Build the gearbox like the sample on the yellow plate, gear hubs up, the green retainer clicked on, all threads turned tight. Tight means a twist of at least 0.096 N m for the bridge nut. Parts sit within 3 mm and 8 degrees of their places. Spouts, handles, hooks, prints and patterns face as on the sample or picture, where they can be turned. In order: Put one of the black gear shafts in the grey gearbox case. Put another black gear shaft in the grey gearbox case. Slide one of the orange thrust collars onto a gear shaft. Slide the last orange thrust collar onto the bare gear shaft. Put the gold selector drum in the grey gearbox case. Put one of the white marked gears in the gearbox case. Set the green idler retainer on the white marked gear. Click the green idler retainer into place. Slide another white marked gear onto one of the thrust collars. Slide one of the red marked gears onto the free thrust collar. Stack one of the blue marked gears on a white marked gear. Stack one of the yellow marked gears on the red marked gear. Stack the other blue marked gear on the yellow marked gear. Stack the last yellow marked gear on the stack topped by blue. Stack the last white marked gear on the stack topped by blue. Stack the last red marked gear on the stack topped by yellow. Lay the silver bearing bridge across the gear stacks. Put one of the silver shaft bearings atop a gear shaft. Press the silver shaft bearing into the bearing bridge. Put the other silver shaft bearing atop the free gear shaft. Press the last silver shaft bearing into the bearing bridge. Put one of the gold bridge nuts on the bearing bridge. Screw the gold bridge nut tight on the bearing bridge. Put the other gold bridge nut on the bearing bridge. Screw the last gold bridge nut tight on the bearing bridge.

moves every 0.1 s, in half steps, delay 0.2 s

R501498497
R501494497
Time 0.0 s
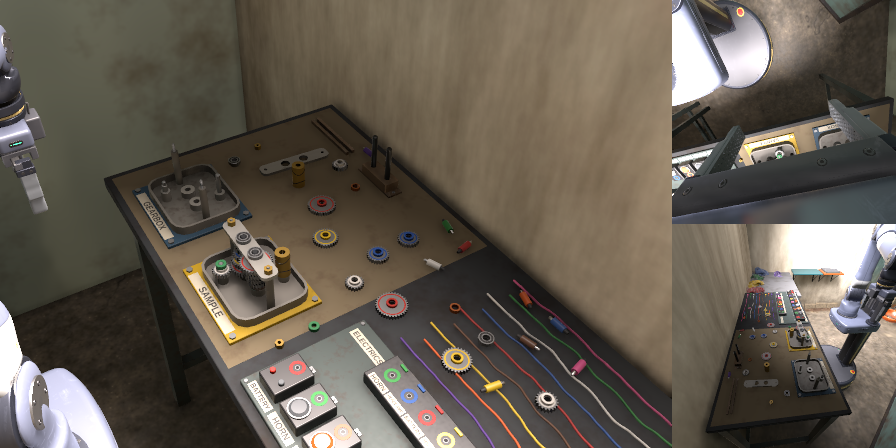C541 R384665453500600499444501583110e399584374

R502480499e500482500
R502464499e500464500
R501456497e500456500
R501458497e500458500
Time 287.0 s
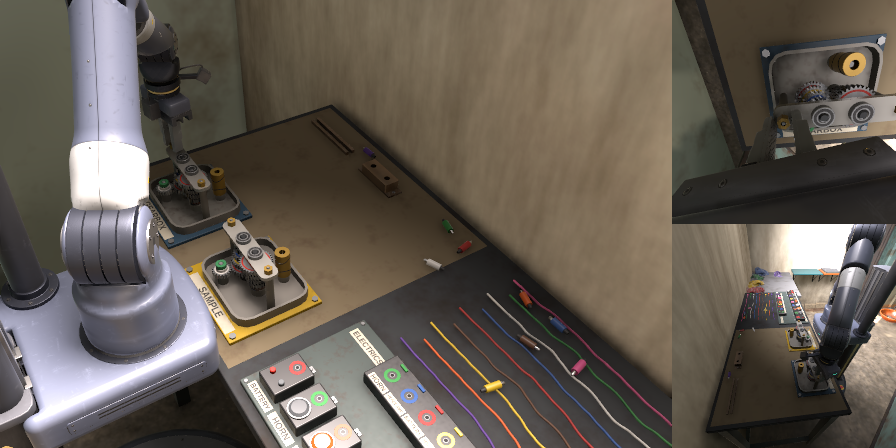C541 R417707542500600499570499428022e421592480

hold
hold
hold
R501498497500524500500
R501498497500568500500
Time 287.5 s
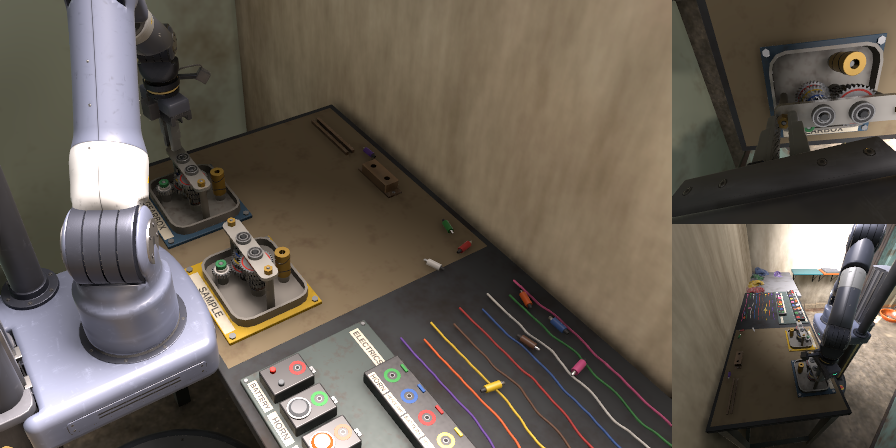C541 R417707542500600499570499428013e421591479

R501498497500596500500
R501498497500606500500
R501498497500606500500
R501498497500606500500
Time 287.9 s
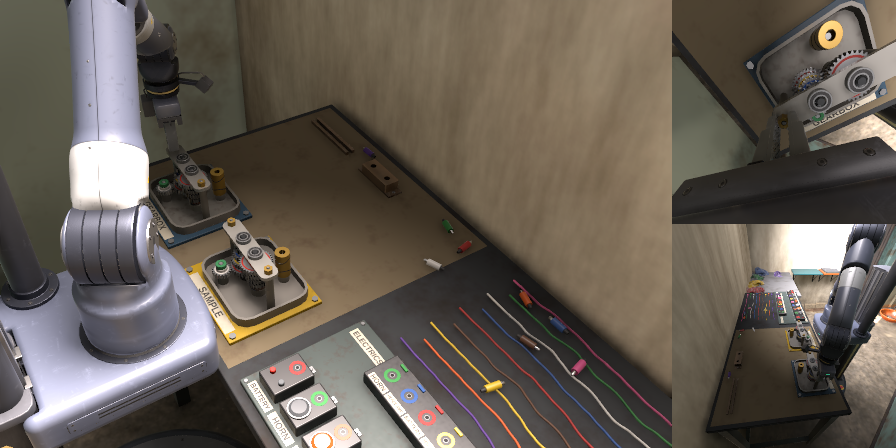C541 R417707542500600499514499401013e421591479

R501498497500608500500
R501498497500606500500
R501498497500606500500
R501498497500606500500
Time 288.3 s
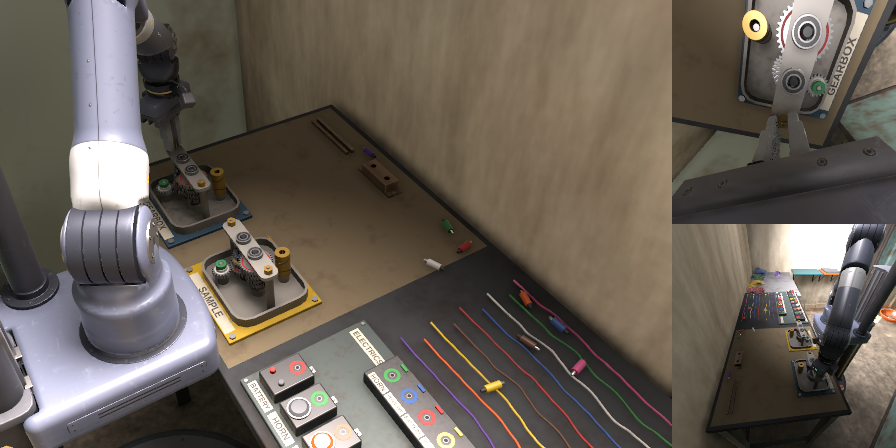C541 R417707542500600499438500422013e421591479

R501498497500606500500
R501498497500608500500
R501498497500608500500
R501498497500606500500
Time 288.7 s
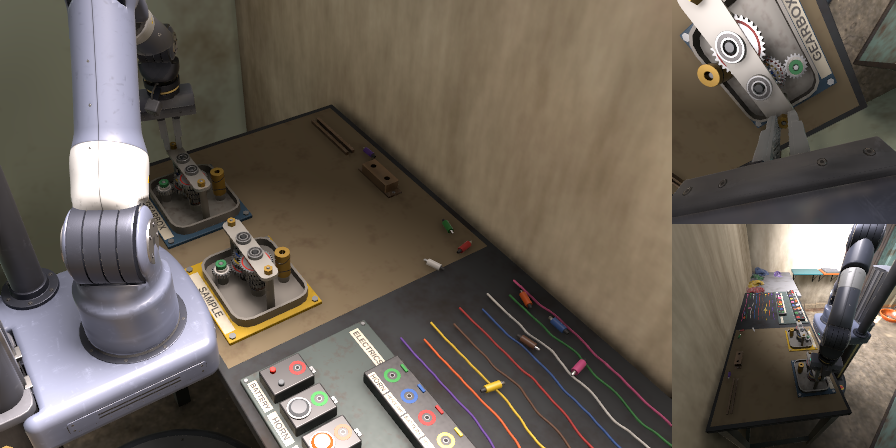C541 R417707542500600499400500490013e421591479

R501498497500608500500
R501498497500608500500
R501498497500606500500
R501498497500608500500
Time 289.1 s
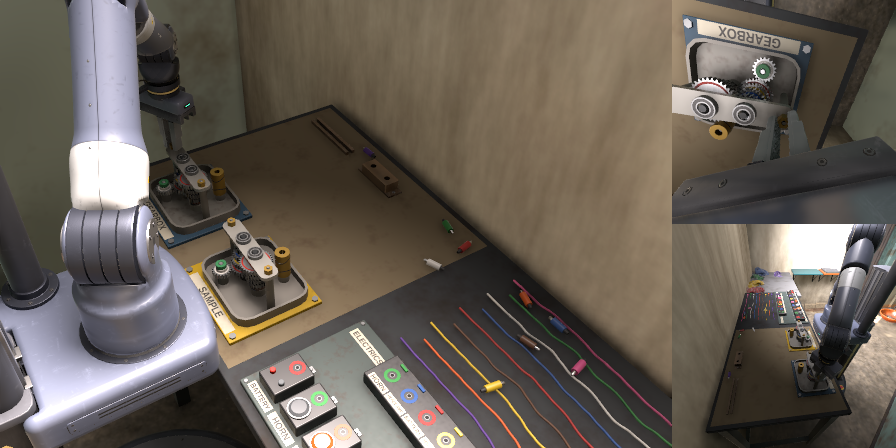C541 R417707542500600500424500564013e421591479

R501498497500606500500
R501498497500608500500
R501498497500608500500
R501498497500608500500
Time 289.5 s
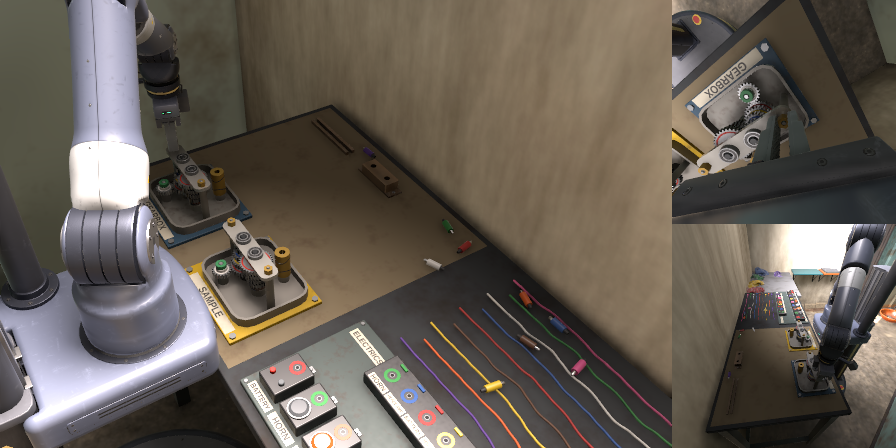C541 R417707542500600500494500600013e421591479

R501498497500608500500
R501498497500606500500
R501498497500608500500
R501498497500606500500
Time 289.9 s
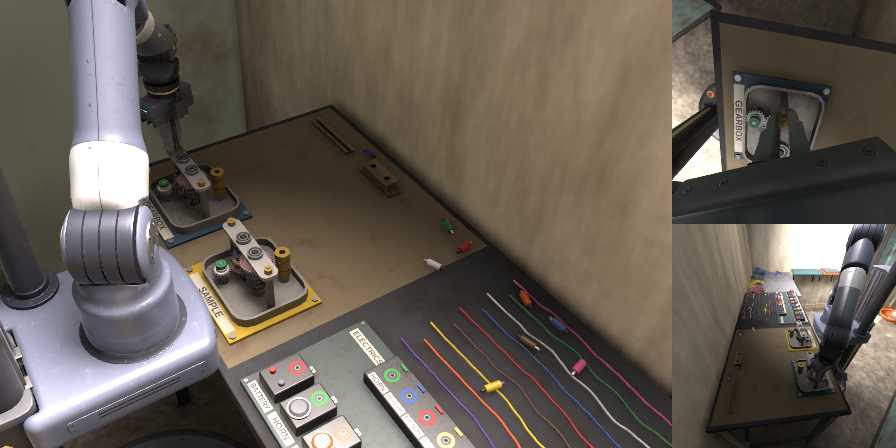C541 R417707542500600500568500573013e421591479

R501498497500582500500
R501498497500542500500
hold
hold
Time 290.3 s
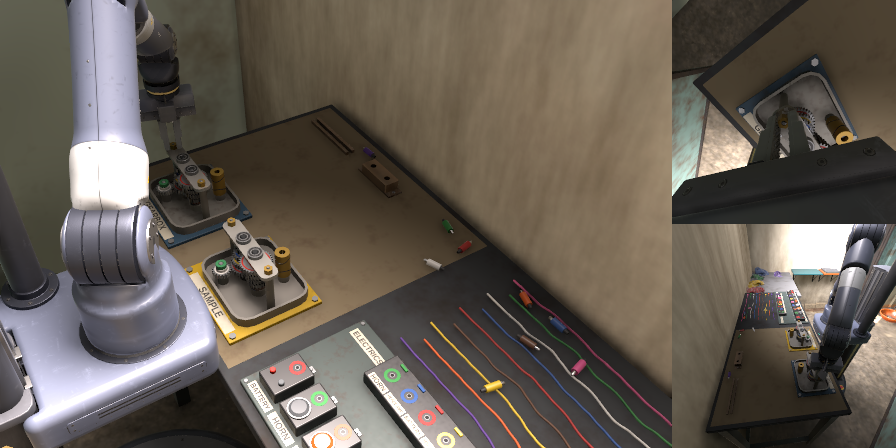C541 R417707542500600500597500525013e421591479

R501498497500500500510
R501498497500500500509
hold
hold
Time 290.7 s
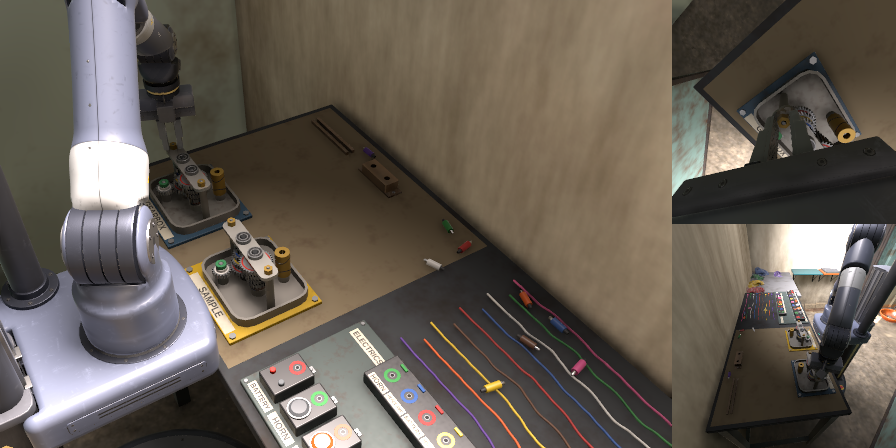C541 R417707541500600500597500523022e421591479

R500500500500492500500
R499500498500454500500
R501498497500416500500
R501498497500398500500
R502498499500392500500
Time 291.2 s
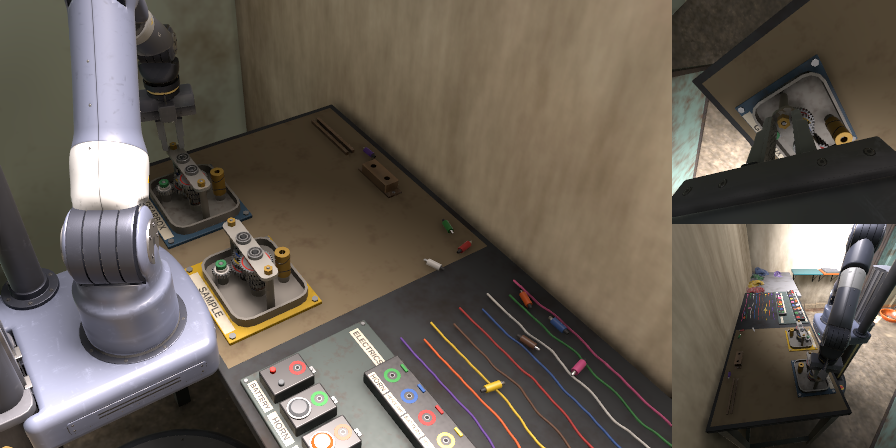C541 R417707541500600499589500545022e421591479

R501498497500392500500
R501498497500394500500
R499500498500392500500
R500500500500394500500
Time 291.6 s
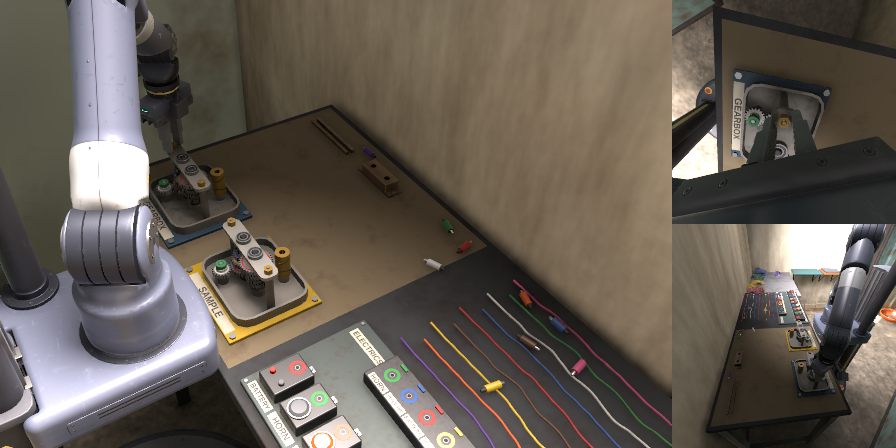C541 R417707541501600499530500596022e421591479

R502498499500392500500
R501498497500392500500
R501498497500394500500
R501498497498392501500
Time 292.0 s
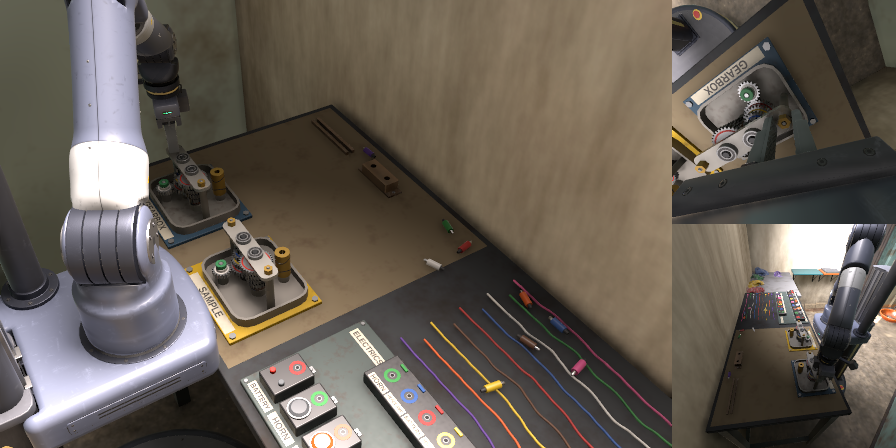C541 R417707542501600500452501588022e421591479

R501498497498394501500
R499500498500394500500
R499500498500394500500
R501498497500394500500
